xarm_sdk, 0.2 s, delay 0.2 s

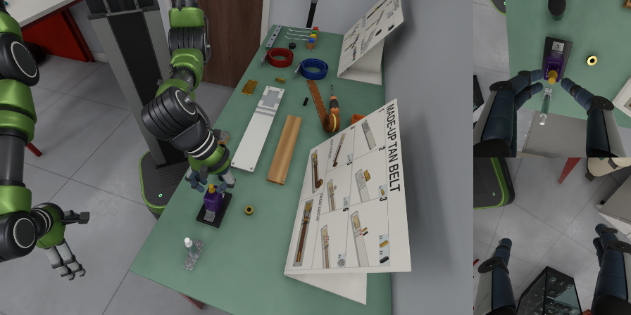R 635 -246 906, 0 0 -100, 100 0 0, 126, tips 0 -75 146, 12 74 147, -12 74 147. L 641 109 991, -5 -6 -100, 55 83 -8, 27, tips 0 23 145, 12 -21 146, -12 -21 146. Base. Camera 957 72 1507, -58 20 -79, 33 94 -1
right.set_servo_cartesian([635.4, -245.7, 905.7, -179.8, 0.0, 90.0])
right.set_gripper_position(850)
right.move_thumb(0.0, -74.8, 145.6)
right.move_index(11.5, 73.6, 146.7)
right.move_middle(-11.5, 73.6, 146.7)
left.set_servo_cartesian([640.8, 109.2, 991.1, -175.6, -0.2, 146.4])
left.set_gripper_position(181)
left.move_thumb(0.0, 22.7, 145.5)
left.move_index(11.5, -21.3, 146.3)
left.move_middle(-11.5, -21.3, 146.1)
base.move(0.0, 0.0, 0.0)

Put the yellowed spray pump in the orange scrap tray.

right.set_servo_cartesian([635.1, -245.8, 905.8, -179.8, -0.1, 90.0])
left.set_servo_cartesian([640.7, 108.6, 987.4, -175.5, 0.0, 146.4])
left.set_gripper_position(152)
left.move_thumb(0.0, 18.7, 145.5)
left.move_index(11.5, -17.2, 146.3)
left.move_middle(-11.5, -18.3, 146.1)
base.move(0.1, 0.2, 0.0)
